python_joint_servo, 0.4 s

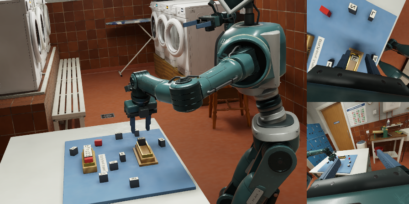R joints 7 44 69 133 -67 89 -6, 295 -355 406, 78 61 -9, 62 -79 0, 110. L joints 76 63 -82 117 -96 71 -4, 431 209 97, 16 -26 -95, -85 -53 0, 46. Torso joints 411. Base. Camera 21 1641 617, 23 -93 -27, -97 -22 -8
right.servo_j([0.119, 0.771, 1.202, 2.317, -1.169, 1.552, -0.105])
right.gripper.move(0.110)
left.servo_j([1.332, 1.097, -1.430, 2.050, -1.676, 1.241, -0.068])
left.gripper.move(0.046)
torso.move(0.411)
base.move(0.000, 0.000, 0.000)

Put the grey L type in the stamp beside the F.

left.servo_j([1.344, 0.981, -1.429, 2.080, -1.824, 1.297, 0.404])
